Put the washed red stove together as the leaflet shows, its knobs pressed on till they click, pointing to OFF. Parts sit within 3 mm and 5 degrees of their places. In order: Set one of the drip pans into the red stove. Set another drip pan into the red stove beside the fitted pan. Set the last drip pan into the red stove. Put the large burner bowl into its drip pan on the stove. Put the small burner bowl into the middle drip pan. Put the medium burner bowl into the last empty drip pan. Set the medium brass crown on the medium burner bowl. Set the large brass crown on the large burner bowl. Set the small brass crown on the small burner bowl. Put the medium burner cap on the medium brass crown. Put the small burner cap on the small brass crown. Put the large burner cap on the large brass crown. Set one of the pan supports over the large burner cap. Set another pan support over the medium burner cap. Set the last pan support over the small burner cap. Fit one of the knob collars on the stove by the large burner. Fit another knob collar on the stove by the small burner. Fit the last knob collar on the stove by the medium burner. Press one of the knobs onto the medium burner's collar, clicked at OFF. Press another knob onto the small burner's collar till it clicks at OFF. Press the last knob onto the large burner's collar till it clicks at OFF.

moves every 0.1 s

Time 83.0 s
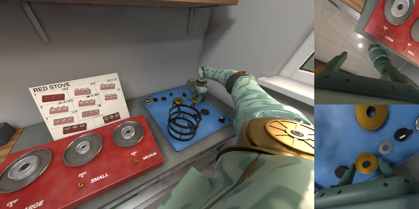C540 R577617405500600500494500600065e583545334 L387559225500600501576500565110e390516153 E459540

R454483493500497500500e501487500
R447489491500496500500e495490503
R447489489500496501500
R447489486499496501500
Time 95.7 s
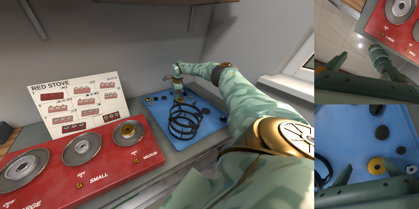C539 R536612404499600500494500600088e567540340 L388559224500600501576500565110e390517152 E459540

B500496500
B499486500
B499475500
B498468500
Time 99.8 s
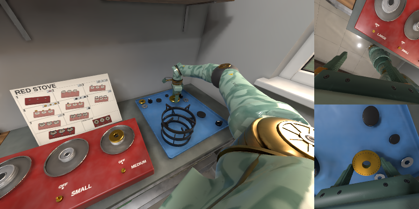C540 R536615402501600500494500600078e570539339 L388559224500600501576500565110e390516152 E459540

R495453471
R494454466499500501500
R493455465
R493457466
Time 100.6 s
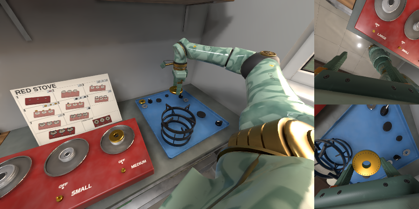C539 R532581379500600500494500600078e587529332 L388559224500600501576500565110e390517152 E459540

hold
hold
hold
B501505506
B502512518
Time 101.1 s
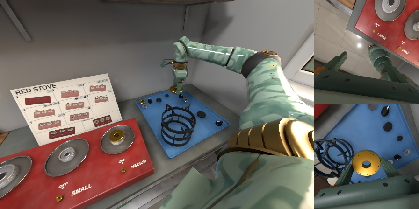C540 R532580378500600500494500600078e587528331 L387559224500600501576500565110e389517152 E459540

R498498498 B503522531
B504530542
B505538552
B506544562
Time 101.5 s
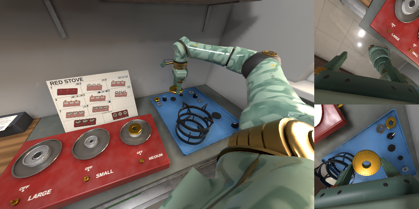C540 R532580378500600500494500600078e587528331 L388559224500600501576500565110e390516152 E459540

B506550570
B506553575
B506555577
B506556578
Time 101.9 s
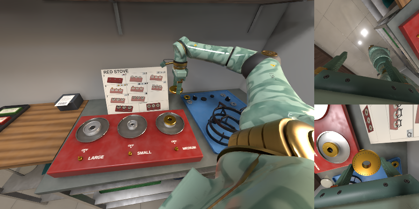C540 R532579378500600500494500600078e588528331 L388559224500600501576500565110e390517152 E459540

B506556578
B506553574
B506549568
B506544561
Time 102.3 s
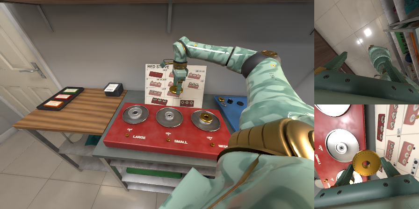C540 R532579378500600500494500600078e588528331 L388559224500600501576499565110e390517152 E459540

B505536551
B504529541
B503521529
B502511516
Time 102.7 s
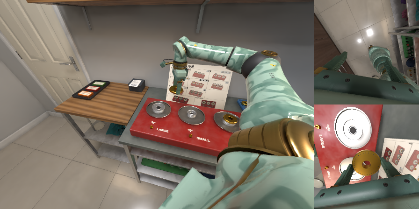C539 R532579378500600500494500600078e588528332 L388559224500600501576499565110e390517153 E459540

hold
hold
hold
hold
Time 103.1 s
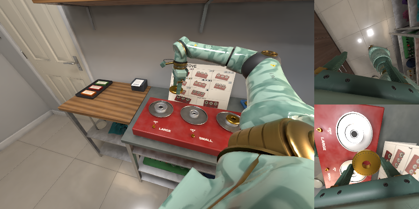C540 R532580378500600500494500600078e587528331 L387559224500600501576500565110e389517152 E459540

hold
R495506495
R491514491
R486523485
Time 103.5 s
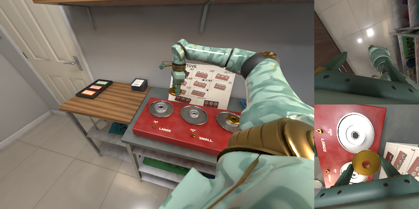C540 R530583376500600500494500600078e587529332 L388559224500600501576500565110e390517152 E459540

R482526482
R484523484
R489516489
R495508494
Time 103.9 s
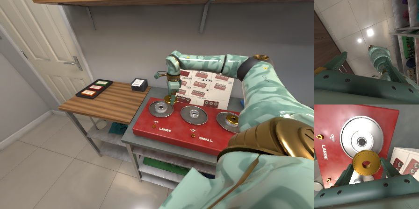C540 R524593370500600500494500600078e586532333 L388559224500600501576500565110e390517152 E459540

hold
hold
hold
R492498499
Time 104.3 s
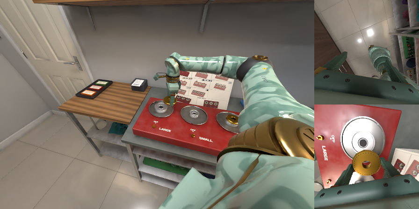C540 R523593370500600500494500600078e586532333 L388559224500600501576500565110e390517152 E459540

R483499499
R474500498
R470503498
R477510498
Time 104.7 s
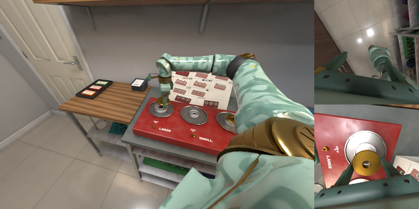C540 R512595369500600500494500600078e578531336 L388559224500600501576500565110e390517152 E459540

R488517498
R496516499
R499512500
R500509500
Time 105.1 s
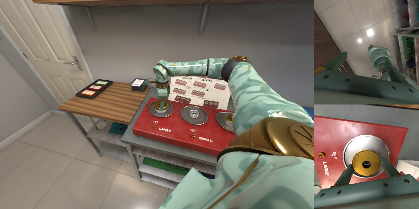C540 R510602369500600500494500600078e574534338 L388559224500600501576500565110e390517152 E459540

R501508500
R501504499
hold
hold
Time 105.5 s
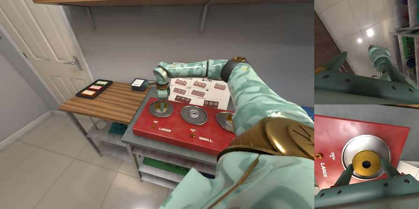C539 R510603369500600500494500600078e574535338 L388559224500600501576500565110e390517152 E459540

R500500499500500499510
hold
hold
hold
R501498500
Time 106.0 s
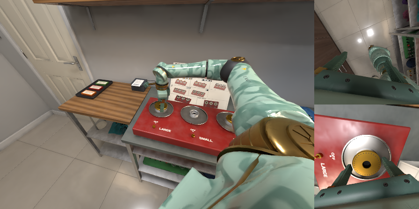C539 R510603369501600500494500600088e574535338 L388559224500600501576500565110e390517152 E459540

R501491500
R501483500500501501500
R506483498500506500500
R511487497500512500500
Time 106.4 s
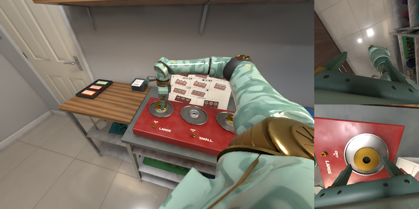C539 R512598369500600500500500600088e576533337 L388559224500600501576500565110e390517152 E459540

R512492497500517500500
R510497498500519500500
R508499498500519500500
R507500498500519500500
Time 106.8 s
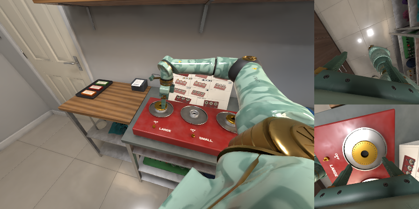C539 R515596368500600500527500596088e580533336 L388559224500600501576500565110e390517152 E459540

R507500498500519500500
R507500498500519500500
R507499498500519500500
R507499498499519500500
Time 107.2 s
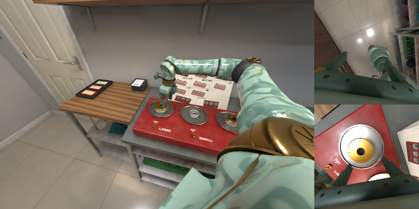C539 R518596367500600501551499586088e583534334 L388559224500600501576500565110e390517152 E459540

R507500498499519500500
R507500499500519500500e506498497
R507500499500519500500
R507499498500519500500
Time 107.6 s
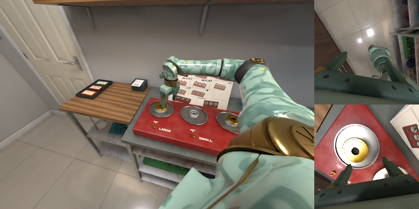C539 R521597367500600500575500566088e585534333 L387560224500600501576500565110e390517152 E459540

R507500497500519500500
R507499498500519500500
R507500499500519500500
R507500499500519500500
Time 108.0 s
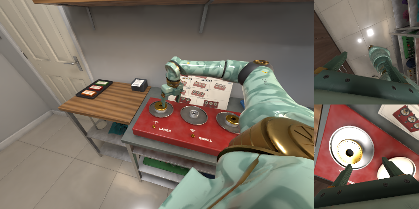C539 R524597366500600500589500545088e588535332 L387560224500600501576500565110e390517152 E459540

R508500498500519500500
R508499498500519500500
R507499498500519500500
R507500498500519500500
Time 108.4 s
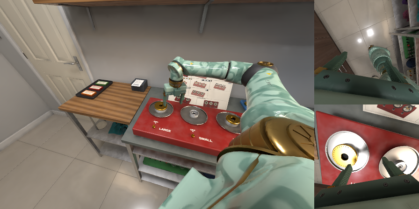C539 R527597365500600500599500515088e591536330 L387560224500600501576500565110e390517152 E459540

R507500498500519500500
R507499498500518500500
R504499499500511500500
hold
